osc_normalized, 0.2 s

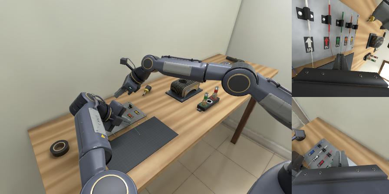R 762 126 97, 50 50 -71, 70 -71 0, 4. L 641 157 31, 0 -70 -72, 0 -72 70, 1. Camera 209 420 499, 63 -54 -56, -64 -77 1

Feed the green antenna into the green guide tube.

[0.000, 0.000, 0.000, 0.000, 0.000, 0.000, 0.87, 0.018, 0.001, 0.005, 0.000, 0.000, 0.000, 0.93]
